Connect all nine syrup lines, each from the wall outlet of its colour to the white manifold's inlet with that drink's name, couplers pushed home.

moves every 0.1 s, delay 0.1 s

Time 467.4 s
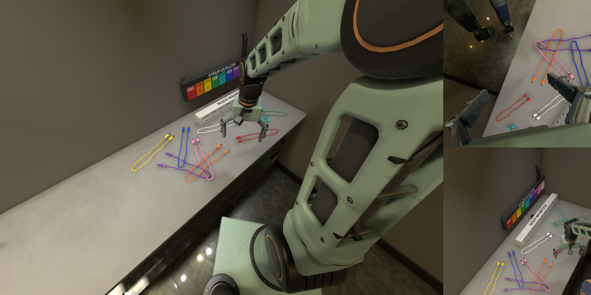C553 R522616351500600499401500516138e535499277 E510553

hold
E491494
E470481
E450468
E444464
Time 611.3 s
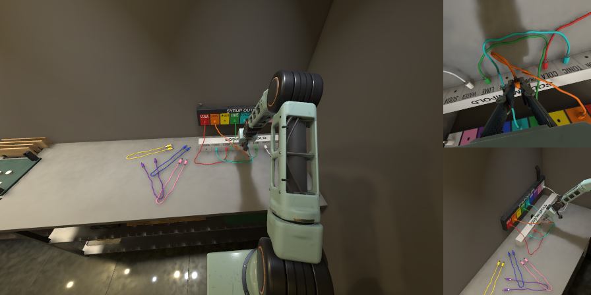C544 R535660423496587550400500493014e540534328 E496544

hold
hold
hold
R505507503
R509515506
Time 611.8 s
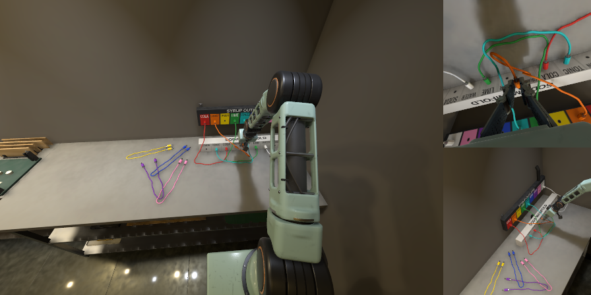C544 R536661424497587550400500493014e540535329 E496544

R508522505
R504524502
R501525500
R498523500
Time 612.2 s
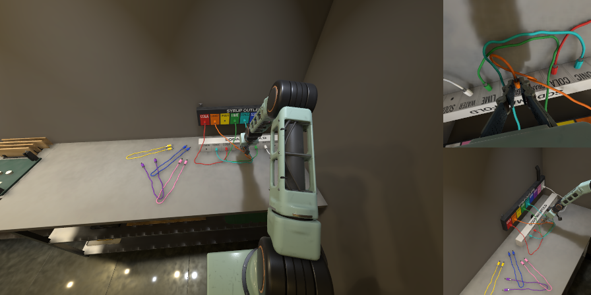C544 R538671425496587549400500493014e542542333 E496544

R492516500
R485509499
R482503499
R482501498
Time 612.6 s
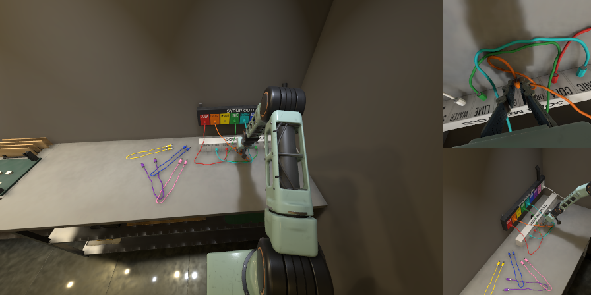C544 R533676424497587550400500493014e537545335 E496544

R484499496
R489498494
R494498496
hold
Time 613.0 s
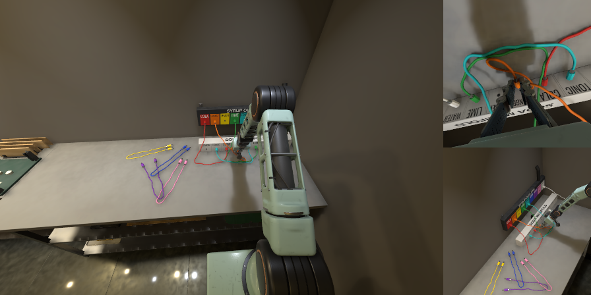C544 R528675423497587550400500493014e532543335 E496544

hold
hold
R500501501
R499502503500499501500
R499501505
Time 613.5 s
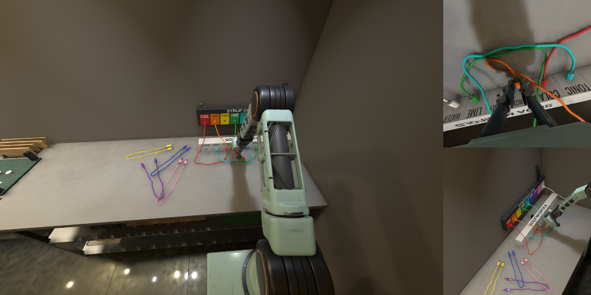C544 R527676423496587550400500493014e533544335 E496544

R500500507
R499500510
R499500512
R499498512502500500500
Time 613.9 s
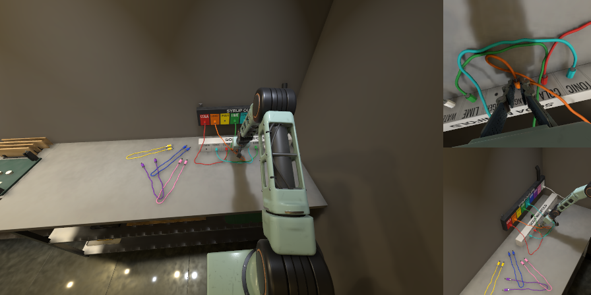C544 R527676427496587549400499492014e534546337 E496544

R498497514
R498496515503500500500
R498496517504500500500
R498496519506500501500
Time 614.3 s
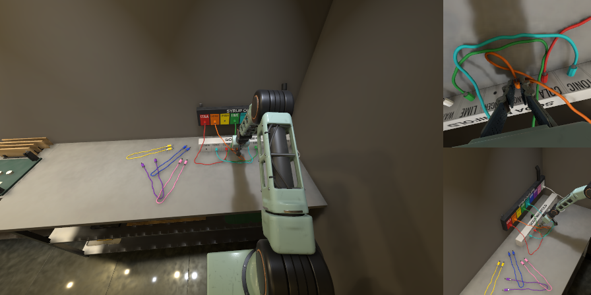C544 R527676429496587548400500492014e533547338 E496544

R498495521
R498495519
R498495518506500500500
hold
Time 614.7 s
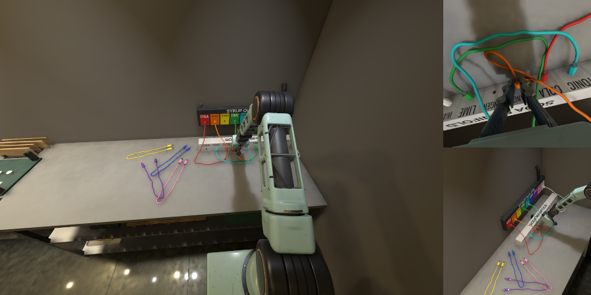C544 R527676430496587549400499493014e534548338 E496544

hold
R498497517504500500500
R499498514503500500500
R499499509502500500500
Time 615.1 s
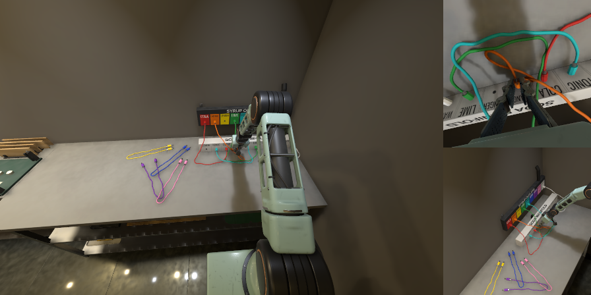C544 R527676430496588548400500493014e533548338 E496544

R500499504500500500500
R500499501
R500500499500500500500
hold
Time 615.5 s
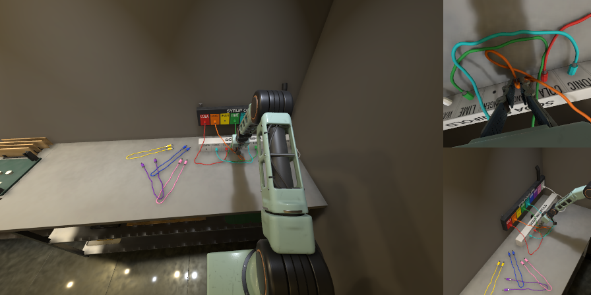C544 R527676429496588547400500493014e533547337 E496544

hold
hold
hold
R500500499500500500515
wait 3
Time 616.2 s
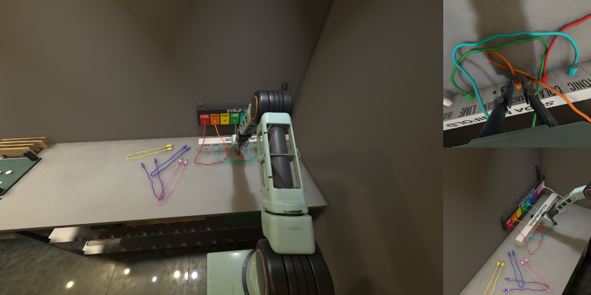C544 R527676429496588547400500493029e533547337 E496544

R500493496
R501482489499500500500
R502470482498500500500
R502463476498500500500
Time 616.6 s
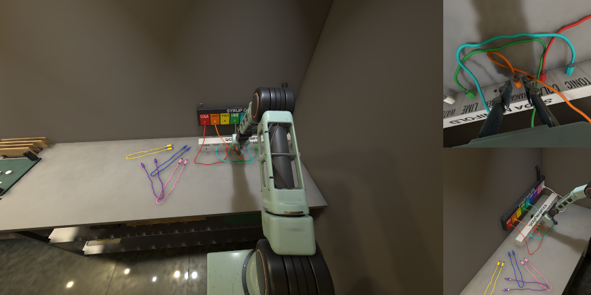C544 R527670425496588547400500493029e534540333 E496544

R501459473497500500500
R498457473495500500500
R492455474493500499500
R485456474491500499500
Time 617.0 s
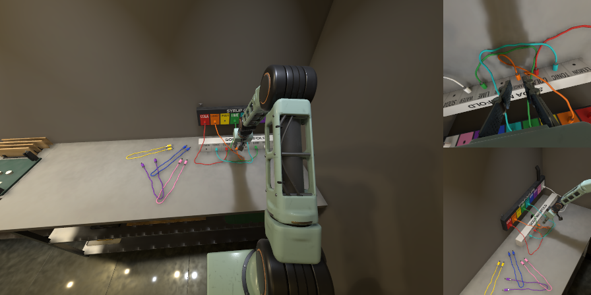C544 R527652414497591542400500493029e533525320 E496544

R477458477491501499500e491478475
R471460481494503499500
R462466488500505500500
R454475495505506500500
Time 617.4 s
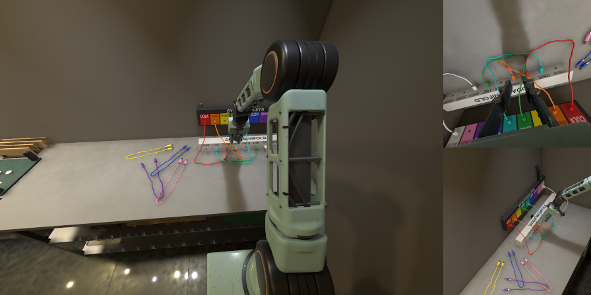C544 R517634405499594534400500496029e527516309 E496544

R449485502507507500500
R446494507508506500500
R446501510507505500500
R447505511506505500500
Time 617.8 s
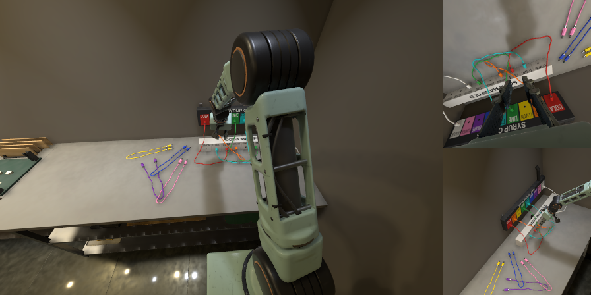C544 R494629406503590544400500505029e511516306 E496544

R448508513506505500500
R448512515506504500500
R450516517506504499500
R453521519507505499500
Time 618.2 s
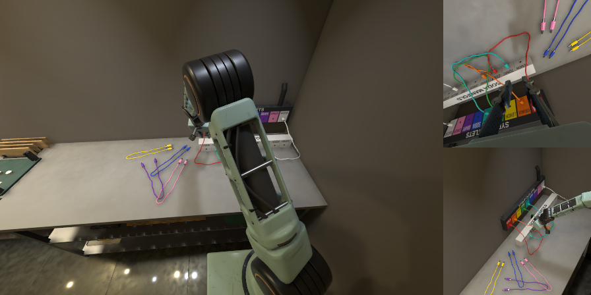C544 R472633412506586550401500512029e492526308 E496544

R456525521507505499500
R460529523507504500500
R465533525506504500500
R469537525506504499500
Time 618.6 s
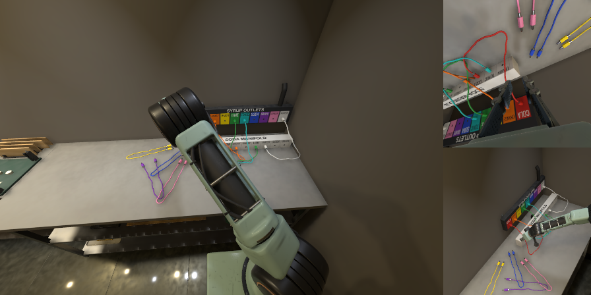C544 R454645421512581557402500520029e476546312 E496544

R471538525506504499500
R473536525506503499500
R479532520505503499500
R487528513504502500500
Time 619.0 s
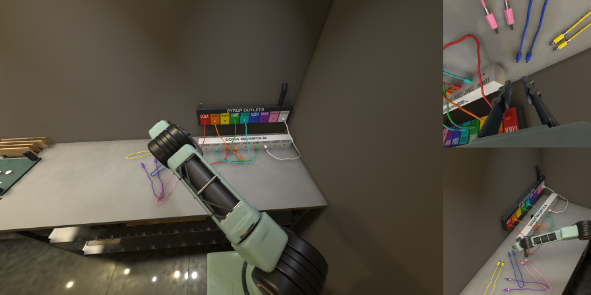C544 R441660431517576562403501526029e469573318 E496544

R494518507
R499507503
R501501501501500500500
hold
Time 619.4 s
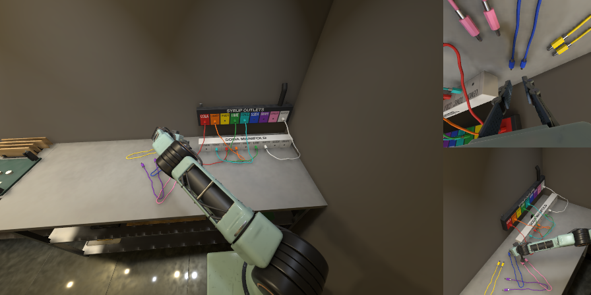C544 R438667434518575564404500527029e468580319 E496544

hold
R501513500500499500500
R502525499500498500500
R503529499
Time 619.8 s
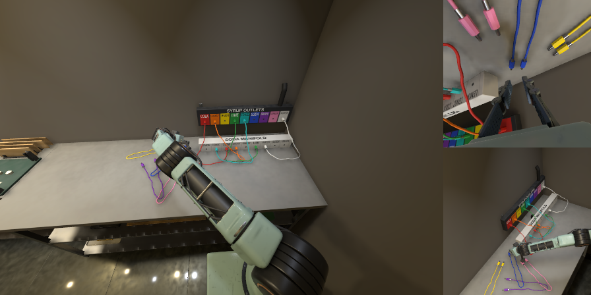C544 R439671434518574565404500526029e468583319 E496544

R502524499500499501500
R501521499
R500516500500499500500
R500509500
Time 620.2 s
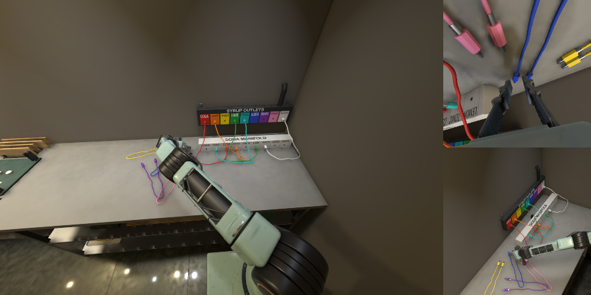C544 R440681433517574565403500525029e468589320 E496544

hold
hold
R500500500500500500471
hold
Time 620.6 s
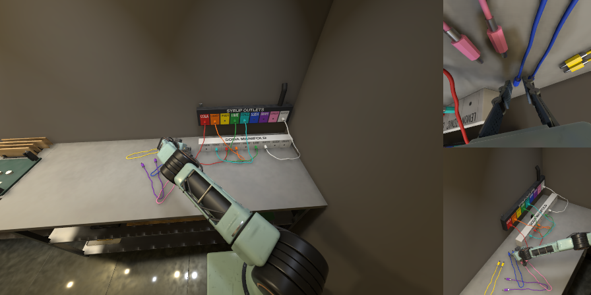C544 R440682433516574565403500525028e468590320 E496544

hold
hold
hold
hold
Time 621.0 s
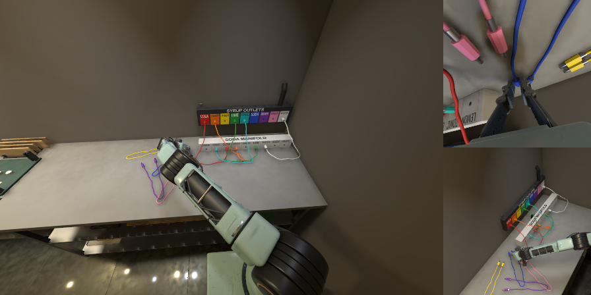C544 R440682433516574565403500525015e468590320 E496544

hold
hold
R500486500
R500471499
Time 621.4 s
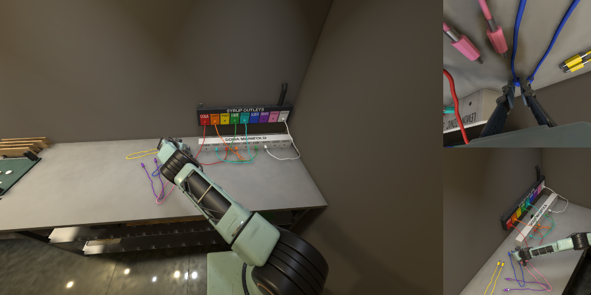C544 R440680433516574565403500525014e468588319 E496544

R499457493498499501500
R498453486495499501500
R495449480493499501500
R495450476491499501500
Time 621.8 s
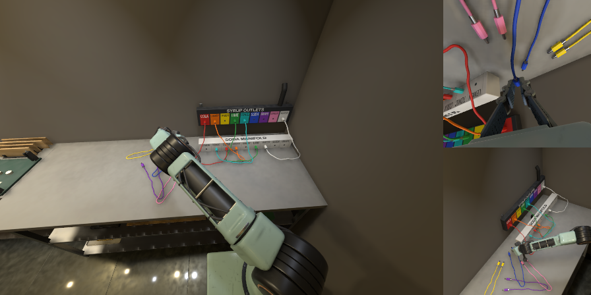C544 R438660428514578561403500523014e468567316 E496544

R494450475491499501500
R495449475491499502500
R495450475491498502500
R495449475491498501500
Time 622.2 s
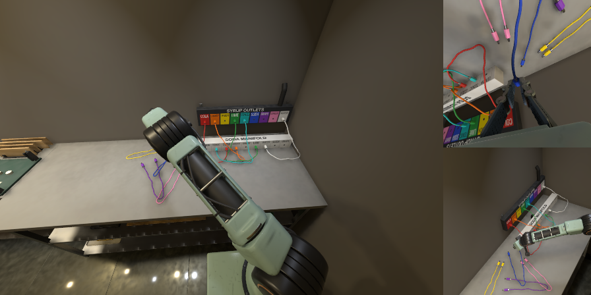C544 R436638417510585552402499520014e474548312 E496544

R494450475491499501500
R494450475491499501500
R495450475491498501500
R495449475491498501500
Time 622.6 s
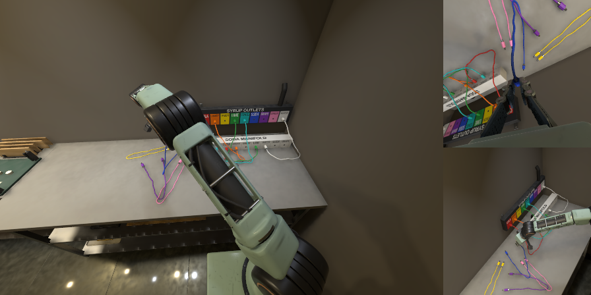C544 R433617407507591541402500517014e480536308 E496544

R494449475490499502500
R494449475491499502500
R494450475491498501500
R495449475491498501500
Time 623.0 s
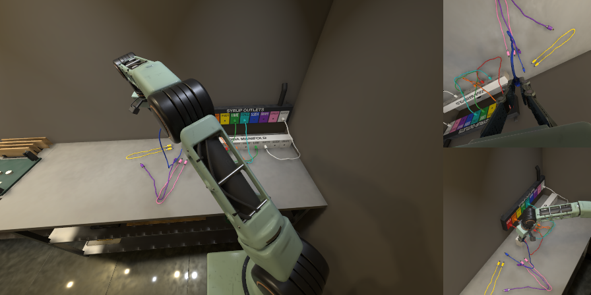C544 R431595396504596529401500515014e484532307 E496544

R498449475491498501500
R502450475491498501500
R512453476491498500500
R523457478492498500500
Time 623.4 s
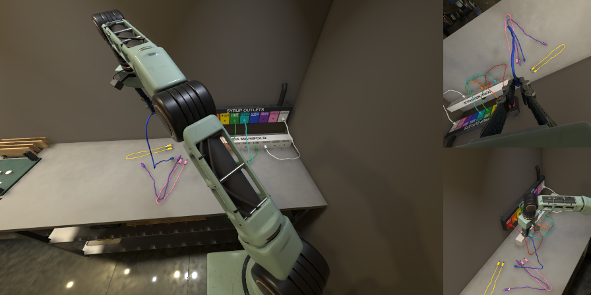C544 R432573386502598518401500512014e484534310 E496544

R536464481493498500500
R546472484495498500500
R552483490497498500500
R555490494499498500500
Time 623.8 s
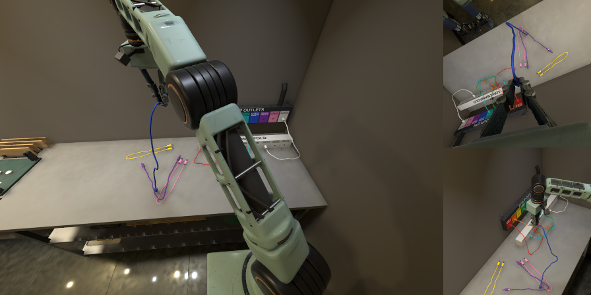C544 R450561379501599511400500508014e497520303 E496544

R557496497500498500500
R556499499501498499500
R556500500
R556500499500499499500
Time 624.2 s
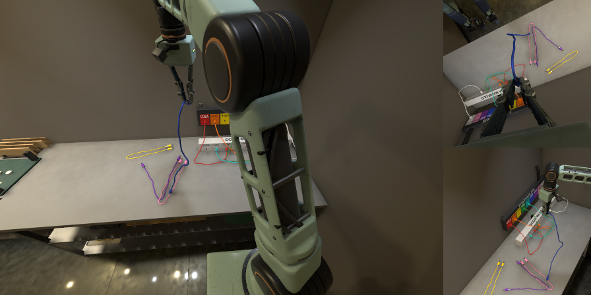C544 R475560378501599512400500506014e512508292 E496544

R556500499500498500500
R556500499501498500500
R556500499501498499500
R555500499
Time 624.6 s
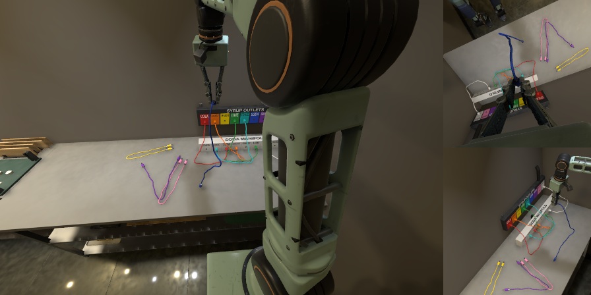C544 R499560378500599513400500503014e522503284 E496544

R555500500501499499500
R555500500501498500500
R556500499501498500500
R557500499
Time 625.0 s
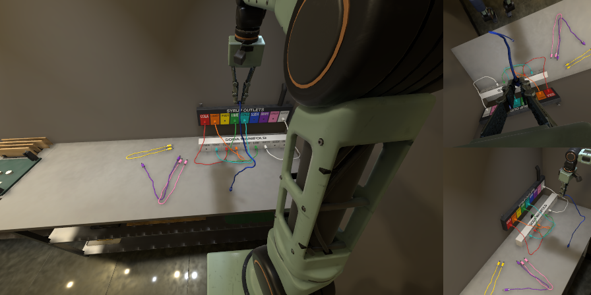C544 R524560378499599515400499500014e529502280 E496544

R555501500501498499500
R555502500501498499500
R555507501502498499500
R553513504503499500500
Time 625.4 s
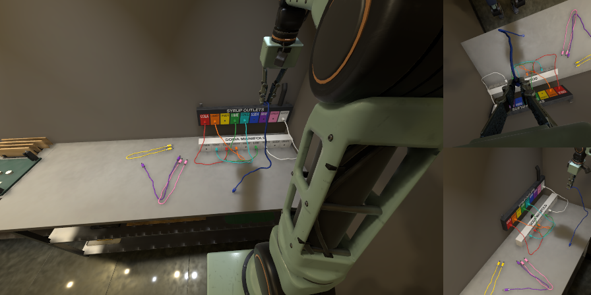C544 R548561378499599517400500497014e533501279 E496544

R551520507504499500500
R547527509505499499500
R541536510507499499500
R533540512508499500500
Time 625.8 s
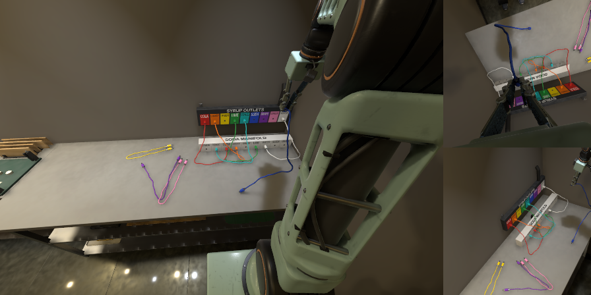C544 R568573382498597524400500495014e537502282 E496544

R527545514508499500500
R522549515508499500500
R517551516509499500500
R514550516509499500500
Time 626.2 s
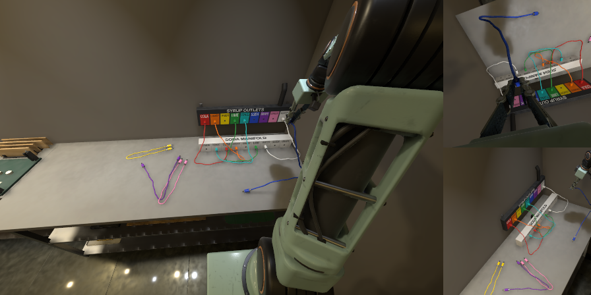C544 R579594388497593536400499494014e540504288 E496544

R513551516509500500500
R513551517509500500500
R513552517509499500500
R514552516509499500500
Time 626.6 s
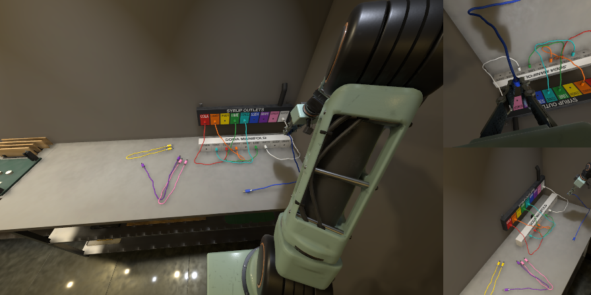C544 R585616395496588547400500493014e548509297 E496544

R514552516509499500500
R513552516509499500500
R513552516509500501500
R513552517509500501500
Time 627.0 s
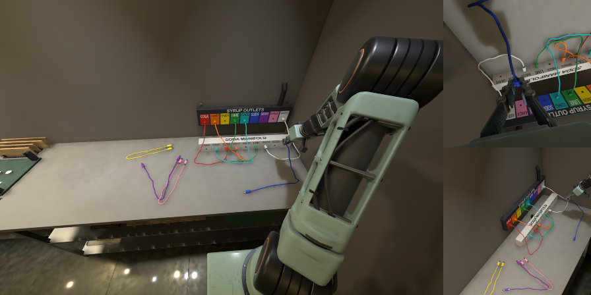C544 R592639401495581558400500492014e566520304 E496544

R512551519509499501500e573547498
R509547520507499501500e577558490
R505542523505499500500e569564488
R503535528504500500500e548562496
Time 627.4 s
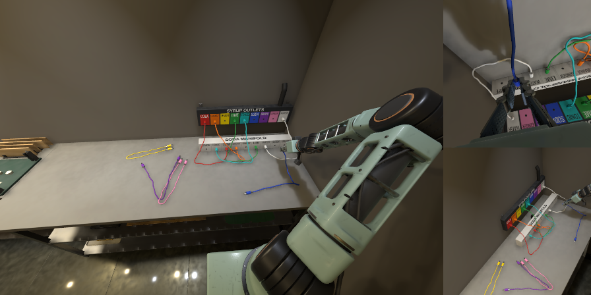C544 R596660409494576565400500491014e595543303 E496544

R499531530503500501500e523550510
R496529530e504537521
R497524527501500500500e494526524
R497519522
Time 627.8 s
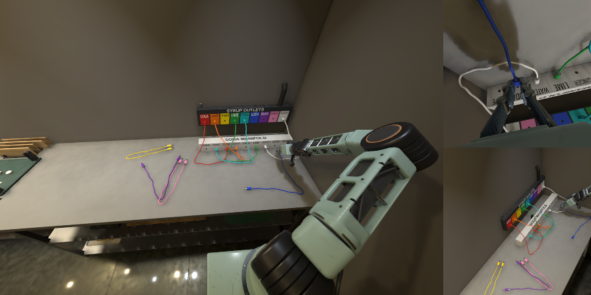C544 R596673420494574567400500491014e599559311 E496544

R498509513
R499501506
hold
hold
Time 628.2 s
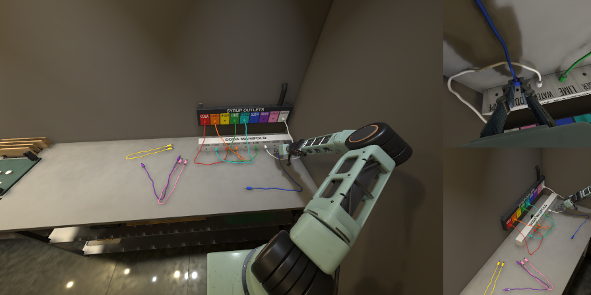C544 R595675424494574567400500491014e596561315 E496544

R504500510e480495518
R508498519500499500500e466493530
R504496518500499500500e471496525
R501497512e485500512
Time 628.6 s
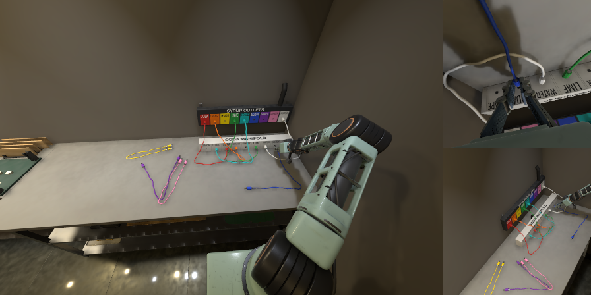C544 R597675429493574567401499490014e586559323 E496544

R500499510
R499500511501500500500
R498498514502500500500
R498497518503500500500
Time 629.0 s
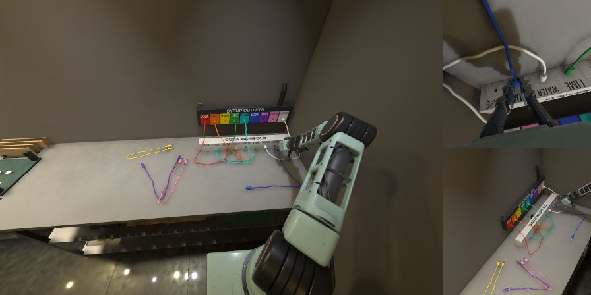C544 R597675432493574567400499490014e583560327 E496544

R498496522504500500500
R497495525505500500500
R497494528506500500500
R496494528
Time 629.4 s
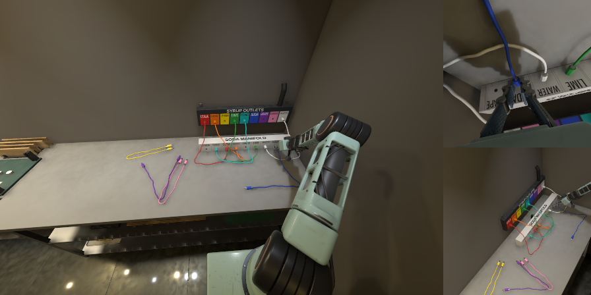C544 R597675433493574567400499490015e582561328 E496544

R497494525506500500500
R497494523
hold
hold
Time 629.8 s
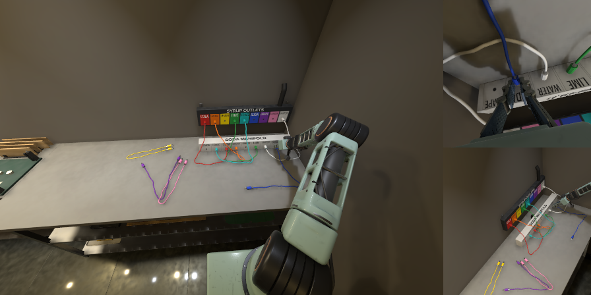C544 R597675435493574567400499491014e582562329 E496544

R497495517502500500500
R498496512499501500500
R498497506497501499500
R498498499497501499500
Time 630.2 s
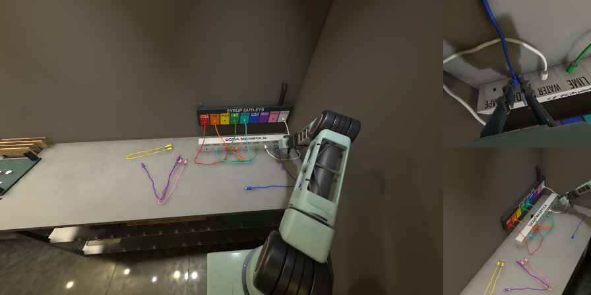C544 R597675434494577563400499492014e575559331 E496544

R498499492498501500500
R499501487
R500500490500500500500
hold
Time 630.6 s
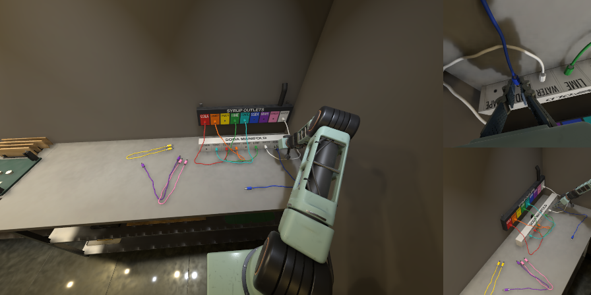C544 R597675430495578562400500493014e576557329 E496544

R499500499
hold
R500500500
R501502504
R502503507500499501500
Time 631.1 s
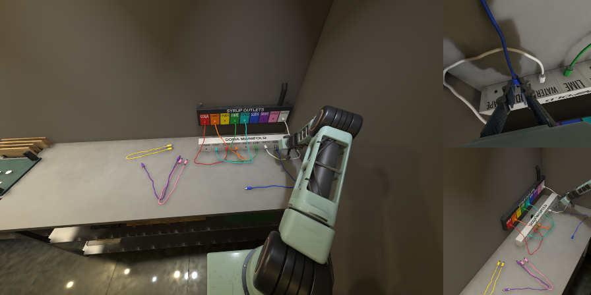C544 R596675430495578562400500492014e575557330 E496544

R501502507
R500500505500500500500
R499499504
R500500504
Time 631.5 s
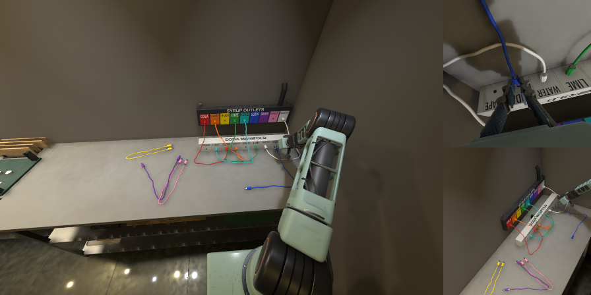C544 R597675433494579562400499492014e574559332 E496544

R500500504
R500500504
R499500505
R499500506
